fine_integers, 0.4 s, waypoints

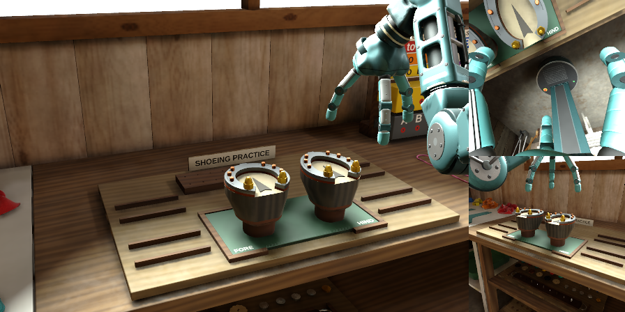R 586 -77 1140, 0 0 -100, -77 -64 0, 148, tips 0 -84 152, 73 42 152, -73 42 152. Base. Camera -151 411 1417, 89 -26 -38, -28 -96 0
58571,-7738,114037,28408,-13392,69,14780,0,-8430,15250,7343,4239,15201,-7350,4243,15206,0,0,0

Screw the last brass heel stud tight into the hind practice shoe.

done
